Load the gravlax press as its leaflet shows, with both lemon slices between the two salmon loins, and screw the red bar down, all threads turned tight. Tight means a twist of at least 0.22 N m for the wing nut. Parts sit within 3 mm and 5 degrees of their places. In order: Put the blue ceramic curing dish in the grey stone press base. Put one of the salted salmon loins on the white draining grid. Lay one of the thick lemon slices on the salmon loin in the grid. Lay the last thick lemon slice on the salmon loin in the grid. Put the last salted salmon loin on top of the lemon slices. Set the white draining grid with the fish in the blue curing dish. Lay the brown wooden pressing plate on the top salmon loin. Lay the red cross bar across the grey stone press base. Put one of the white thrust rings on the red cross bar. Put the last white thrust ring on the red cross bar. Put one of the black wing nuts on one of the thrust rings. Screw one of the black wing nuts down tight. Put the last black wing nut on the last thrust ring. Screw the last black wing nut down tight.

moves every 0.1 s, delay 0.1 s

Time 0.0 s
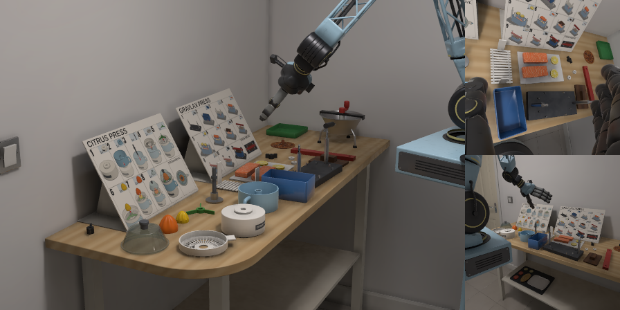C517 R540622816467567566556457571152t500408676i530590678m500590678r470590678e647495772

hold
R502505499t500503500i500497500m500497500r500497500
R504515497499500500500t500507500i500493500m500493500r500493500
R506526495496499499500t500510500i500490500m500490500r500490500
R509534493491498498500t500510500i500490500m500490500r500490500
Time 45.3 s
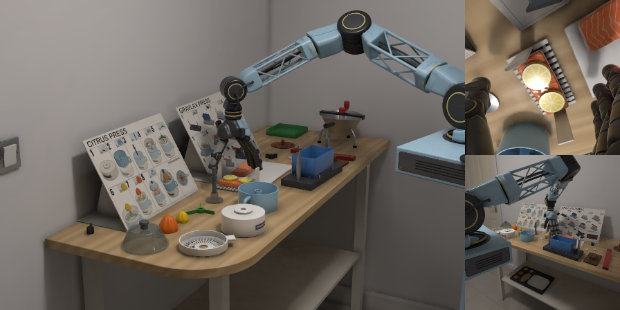C517 R502687837500600500585500553152t500410677i530591678m500588679r470590678e607571852

R501490502501501501500t500504499i500494500m500494499r500495500
R502481506501504503500t500508499i500491500m500491499r500492500
R506475515502511506500t500509499i500490500m500491499r500490500
R510476524503519508500t500510500i500490500m500490500r500490500
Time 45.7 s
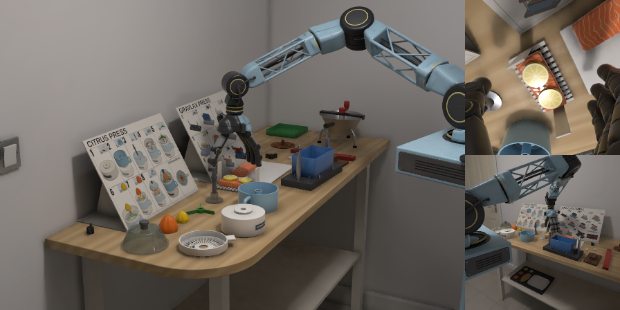C517 R503681839496600501587502549143t500415676i530583678m500581678r470583678e609568852

R511480531502525509500t500509500i500490500m500490500r500490500
R511487532501527507500t500508500i500490500m500489500r500490500
R511492533499528504500t500506500i500489500m500489500r500489500
R510495533497528501500t500506500i500489500m500489500r500489500
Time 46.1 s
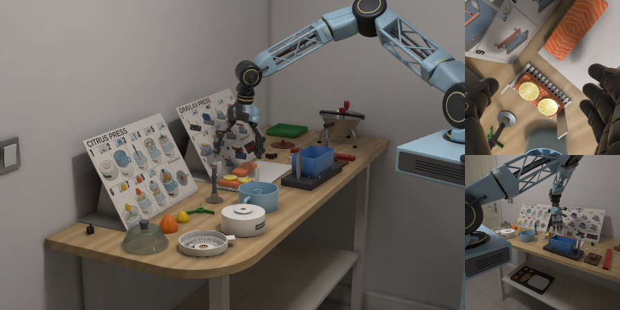C517 R507674852487599507598512514120t500425676i530570678m500569678r470570678e620556853

R510498534496527498500t500507500i500489500m500489500r500489500
R509503535495526495500t500508500i500489500m500488500r500489500
R509510536494523492500t500509499i500488500m500488500r500489500
R509514536494518491500t500509499i500488500m500488500r500488500
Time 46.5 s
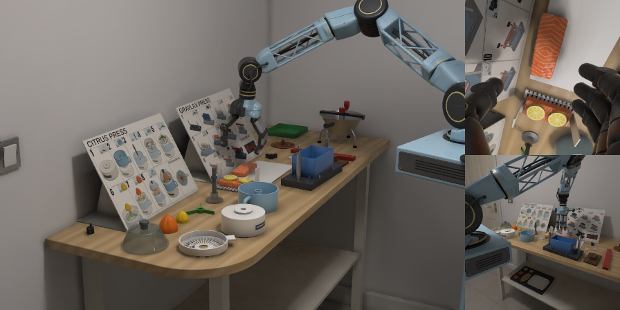C517 R512674867493600505596508473099t500432676i530557678m500555678r470557678e622557855

R508515529496510493500t500510500i500488500m500489500r500488500
R506512519498503496500t500510500i500495500m500495500r500495500
R503507508t500511500i500495500m500496500r500495500
R501503502t500510500r500497500
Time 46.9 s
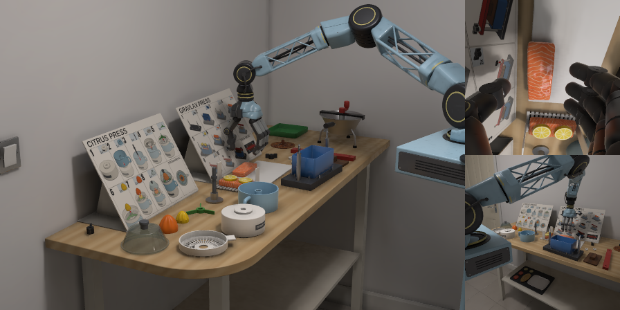C517 R515680878502600499592497460078t500443676i530546678m500544678r470546678e619566858

Rt500510500
Rt500502500i500498500m500498500
Rt500505499i500496499m500496499r500495499
R500502499t500502500i500499500m500499500r500499500
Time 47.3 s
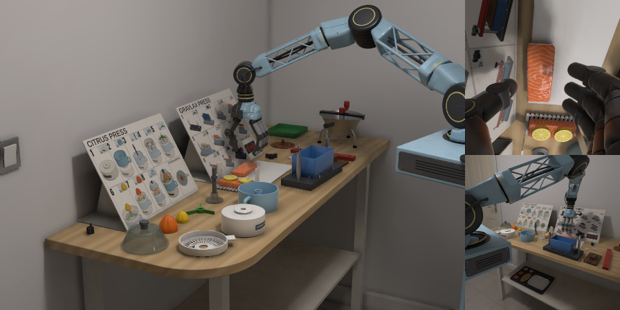C517 R515680878502600499592497461067t500451676i530543678m500542678r470543678e618567858

R499510496i500499500r500499500
R498519494t500502500i500502500m500502500r500502500
R498527493t500502500i500501500r500501500
R499529495500501500500m500501500
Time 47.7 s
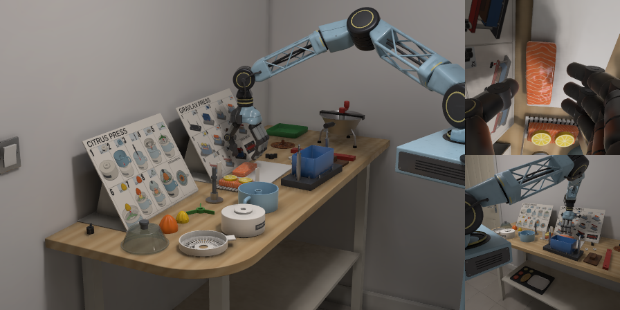C517 R515686876503600499592497461064t500454676i530542678m500542678r470542678e617569858

R500526497
R499520500
R500514500
R500508500
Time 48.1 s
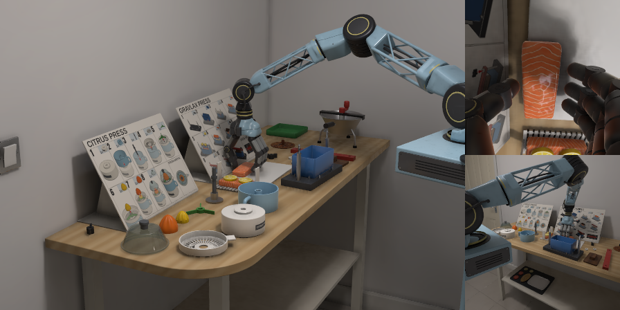C517 R514696875503600499592497460064t500455676i530542678m500542678r470542678e615575859

R501503500
hold
R500500500
hold
Rt500502500i500498500m500498500r500498500
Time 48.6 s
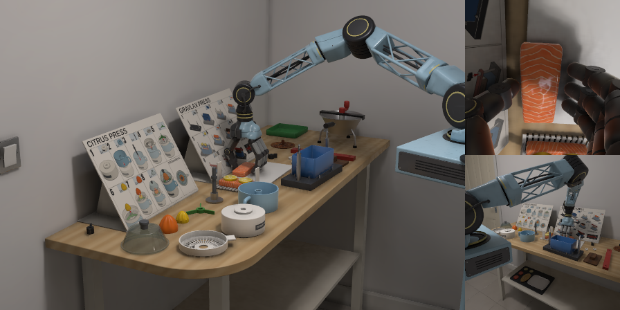C517 R515698875503600499592497460064t500455676i530542678m500542678r470542678e614576859

Rt500505500i500495500m500495500r500495500
hold
Rt500505500i500495500m500495500r500495500
Rt500501500i500495500m500495500r500495500
Rt500499500i500495500m500495500r500495500
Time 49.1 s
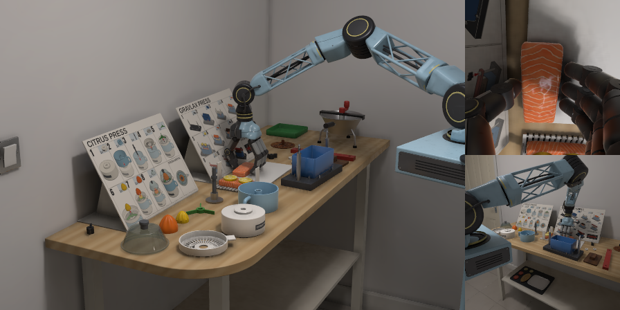C517 R514698875503600499592497460057t500458676i530538678m500538678r470538678e614576859

Ri500495500m500495500r500495500
Ri500495500m500495500r500495500
Ri500495500m500500501r500495500
Ri500499500m500501500r500501500
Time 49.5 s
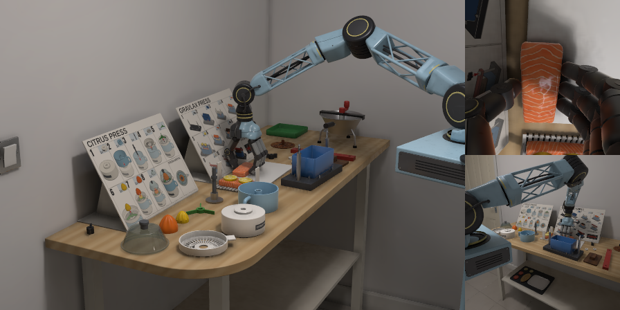C517 R514698875503600499592497460052t500458676i530533678m500533678r470533678e614576859

Rt500505499m500498499r500499499
Rt500510498i500498499m500495499r500497499
Rt500514498i500495499m500494499r500493499
Rt500512498i500494499m500494499r500494499
Rt500512498i500493499m500493499r500493499
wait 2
R500491499500499500500
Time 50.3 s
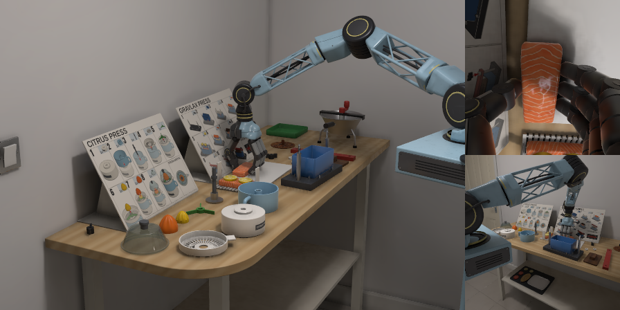C517 R514698875503600499592497460048t500460676i530531678m500531678r470531678e614576859

R500483497500498500500
R500479492500492500500
R500480487500485500500
R499485486500479500500
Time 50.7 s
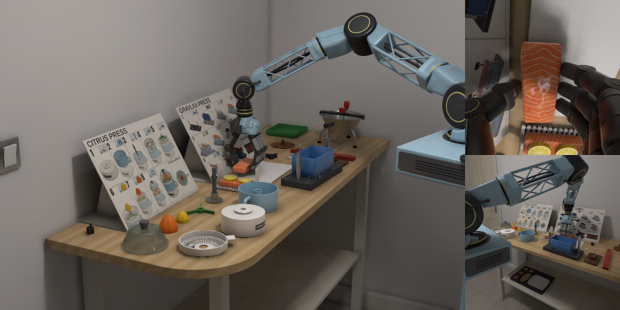C517 R514693874503600499593497463048t500460676i530531678m500531678r470531678e615573859

R499490486500476500500
R499493487500475500500
R500494487500476500500
R500495487499476500500
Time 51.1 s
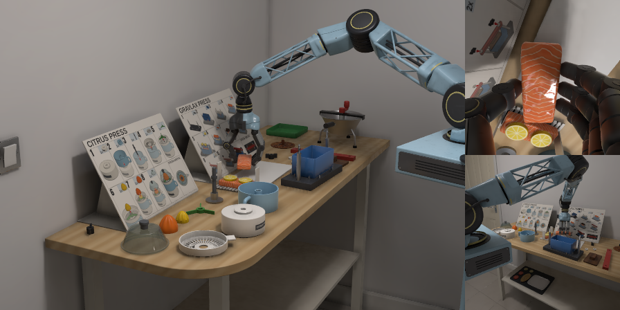C517 R514688867503600501600497499048t500460676i530531678m500531678r470531678e617570859

R499495487499476500500
R499496486500475500500
R499496486500475500500
R499495487500476500500
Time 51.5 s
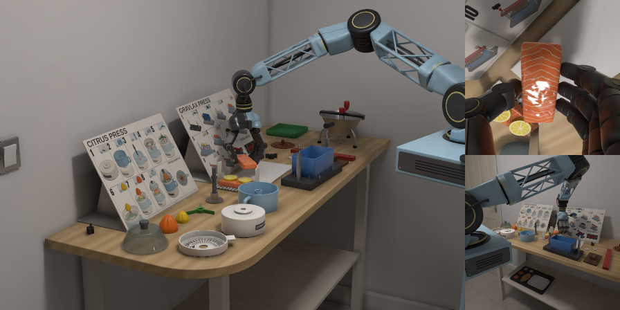C517 R513686862503600501594497535048t500460676i530531678m500531678r470531678e618571859

R500496487500476500500e501497499
R500496486500475500500
R499495485499475500500
R500495483499476500500
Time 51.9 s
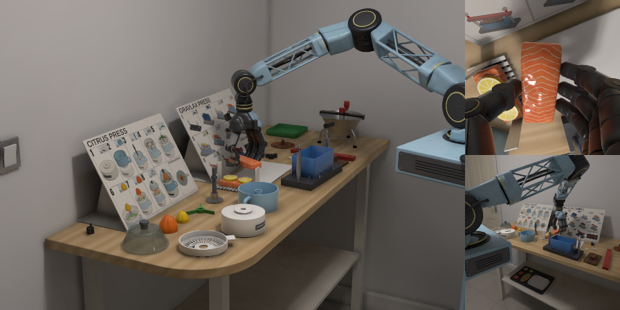C517 R513684857502600503577497563048t500460676i530531678m500531678r470531678e618570859

R500494481500478500500
R499492479500485500500
R499493480499492500500
R499495488
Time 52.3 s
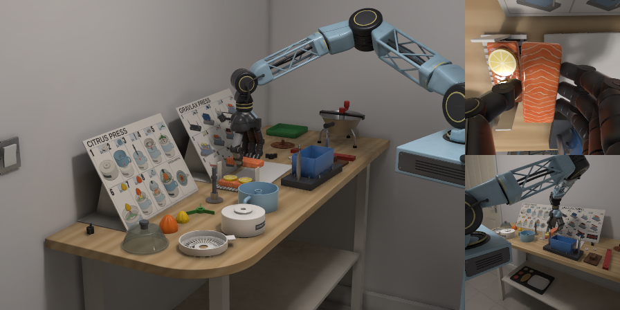C517 R513682849501600503551497586048t500460676i530531678m500531678r470531678e618569859

hold
R500499499500500500500
hold
R500500499
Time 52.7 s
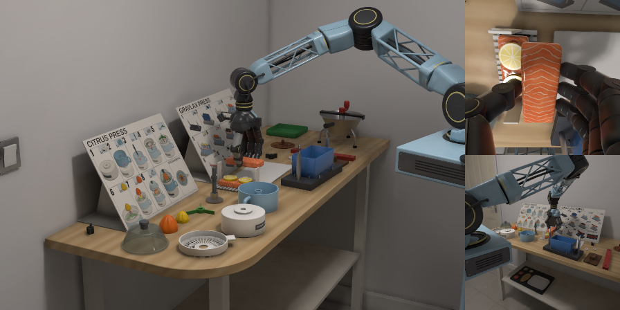C517 R512680845501600503548497588048t500460676i530531678m500531678r470531678e618569858

R497501494
R493503488
R491504484
R491505484
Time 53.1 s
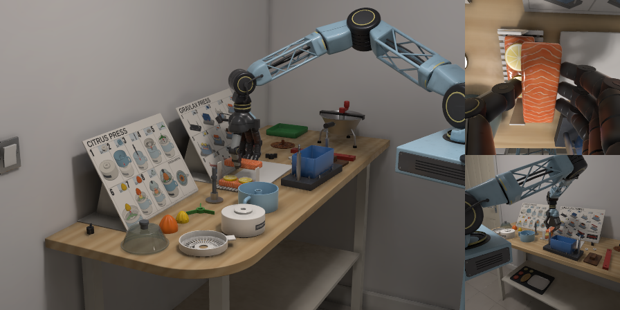C517 R510681841501600502548497588048t500460676i530531678m500531678r470531678e616569857

R491505485
R492505485
R494507490
R497509495
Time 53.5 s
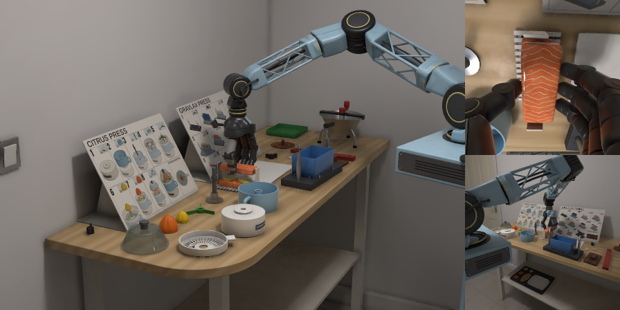C517 R507684835501600503548497588048t500460676i530531678m500531678r470531678e611571855

R499511499
R500510500
R501508500
R501506500
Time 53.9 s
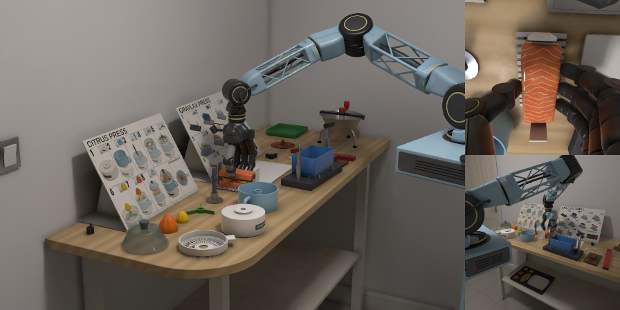C517 R506689834501600502548497588048t500460676i530531678m500531678r470531678e609574854

R500503500
R500501500
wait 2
Rt500506499i500497499m500497499r500497499
Rt500501500i500499500m500499500r500499500
Rt500499500i500501500m500501500r500501500
Ri500501500m500501500r500501500
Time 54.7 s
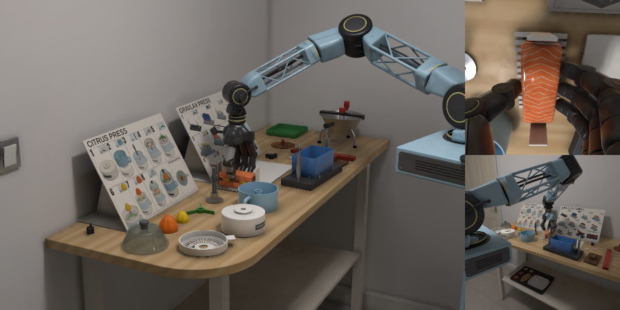C517 R506690834501600503548497588049t500459676i530531678m500532678r470531678e609574854

R500501500t500499500i500501500m500501500r500501500
Ri500502500m500502500r500502500
Rt500497500i500504500m500504500r500504500
Rt500497500
Ri500502500m500502500r500502500
Rt500499500i500502500m500502500r500502500
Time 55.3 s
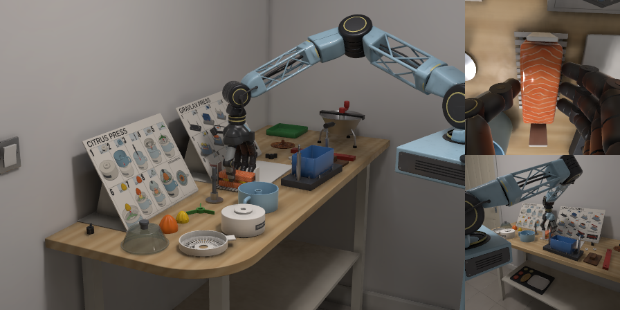C517 R506690834501600502548497588056t500456676i530535678m500536678r470536678e609575855

R500496500t500501500i500504500m500503500r500503500
R500490500t500502500
R501486500t500503500
R501485500i500501500
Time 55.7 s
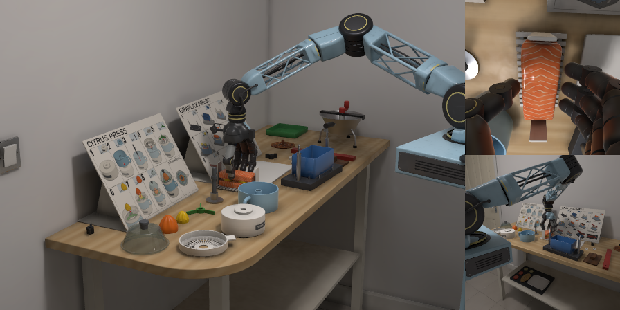C517 R506687834501600502548497588059t500456676i530539678m500539678r470538678e609574854

R500489500
hold
hold
R500500500
hold
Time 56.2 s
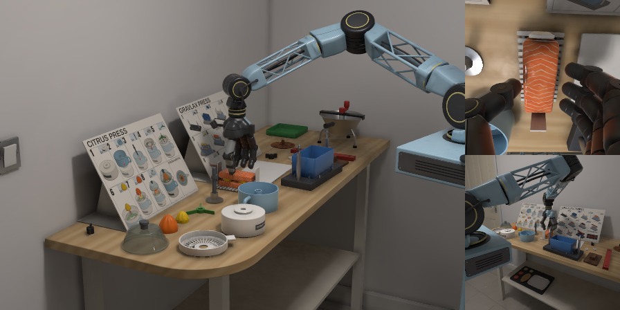C517 R506684834501600502548497588058t500458676i530539678m500539678r470539678e610571854

Rt500498501i500503501m500503501r500505501
Rt500486504i500515503m500515503r500520502
Rt500467504i500530503m500530503r500552498
Rt500455500i500543500m500543500r500567487
Rt500461496i500532498m500533498r500555483
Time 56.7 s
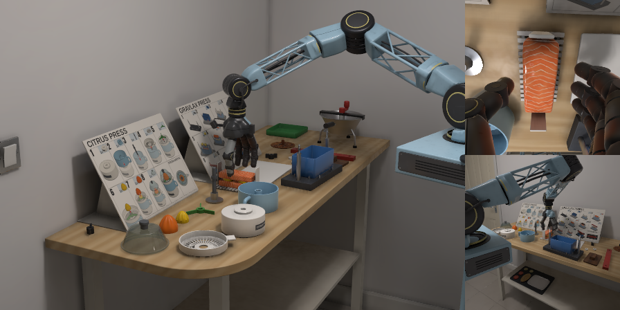C517 R506684834501600502548497588098t500439680i530560682m500560682r470573681e610571854

Rt500477495i500522496m500522496r500532484
Rt500490497i500510497m500510497r500519487
hold
Rr500507494
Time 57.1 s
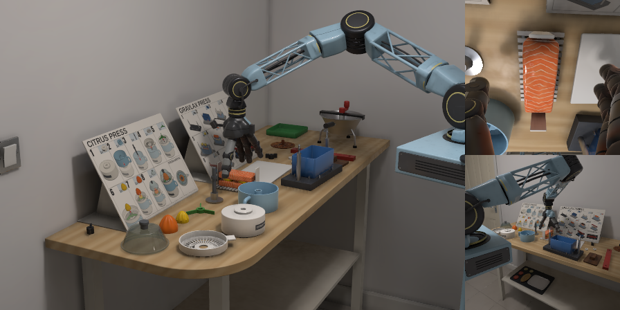C517 R506684834501600502548497588152t500409676i530589679m500589679r470620661e610571854

R500497500500497500500r500503497
R500492500500491500500
R501489500500484500500
R501489501500477500500
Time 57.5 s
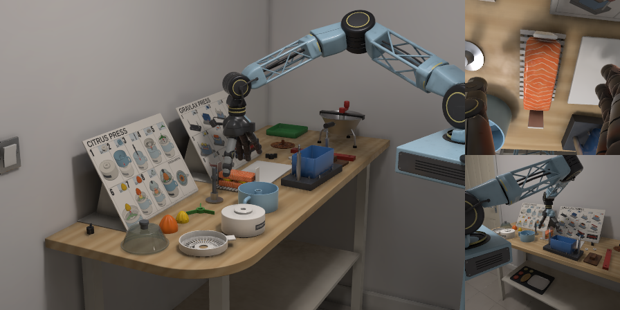C517 R506682834501600503542497591152t500407676i530590678m500590678r470624657e610571854

R501491501499473500500
R501493500499471500500
R501493500499471500500
R501492500499471500500
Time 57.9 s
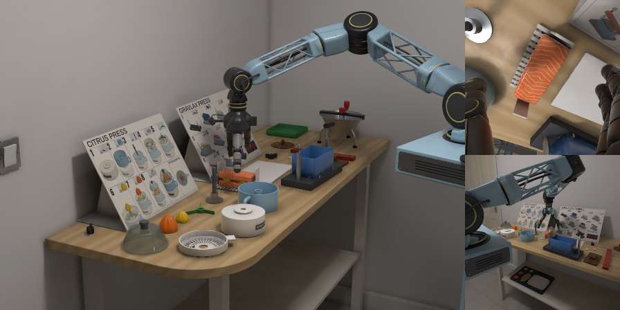C517 R506678834500600502499498600152t500407676i530590678m500590678r470624657e613572857

R500492500500471500500
R501493500500471500500
R501493500500471499500
R501493501500471500500
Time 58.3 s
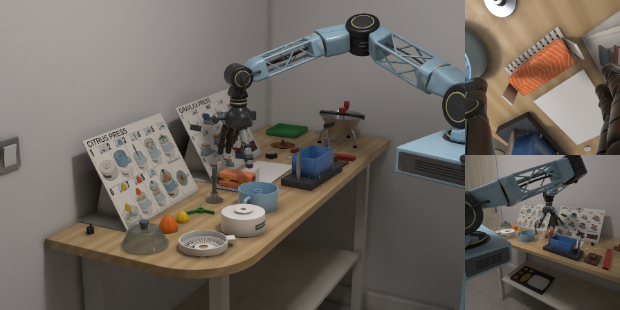C517 R507675834499600502461498592152t500407676i530590678m500590678r470624657e615574859

R500492501499471500500
R501491500499472500500
R500490500500477500500
R501488500500484500500
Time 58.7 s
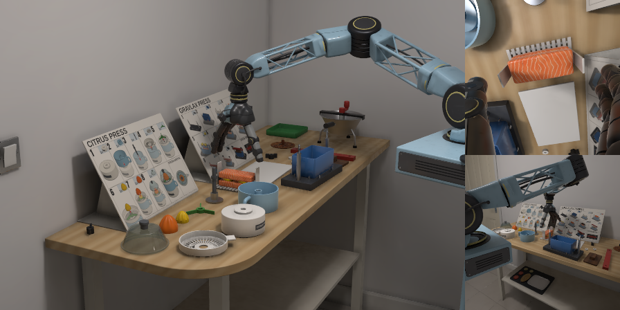C517 R507671835499600501423499564152t500407676i530590678m500590678r470624657e616576861

R501490501500492500500
hold
R500499500500500500500
hold
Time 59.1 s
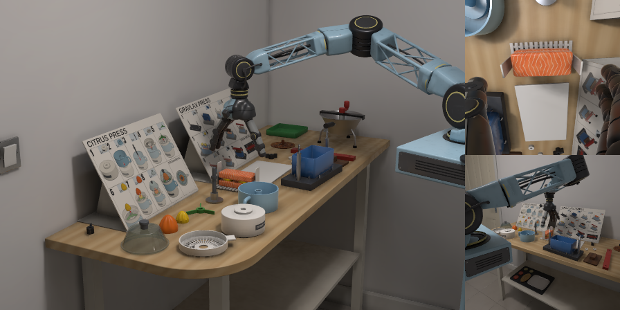C517 R507668835499600501416498555152t500407676i530590678m500590678r470624657e617575861

hold
R499512500
R499524500
R499530500
R500527500
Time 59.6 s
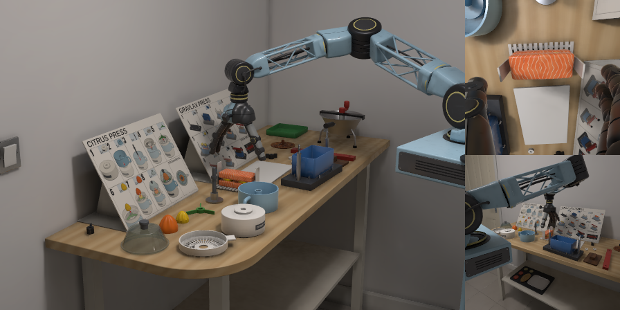C517 R507673835499600501417498555152t500407676i530590678m500590678r470624657e616578861

R500520500
R500514500
R501507500
hold
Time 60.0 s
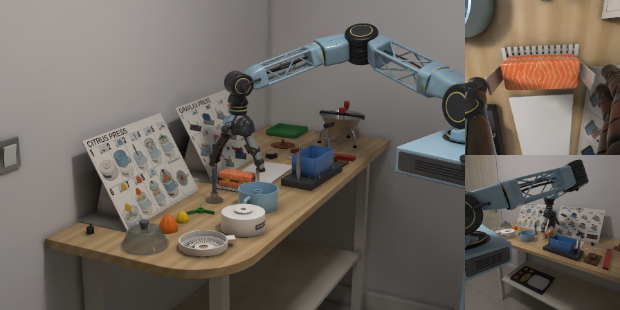C517 R506682835499600501416499555152t500407676i530590678m500590678r470624657e615583862

hold
Ri500498500m500498500
Ri500495500m500495500
Ri500495500
Ri500496500m500496500
Ri500496500m500496500
Ri500496500m500500499
Ri500496500m500501500
Ri500496499
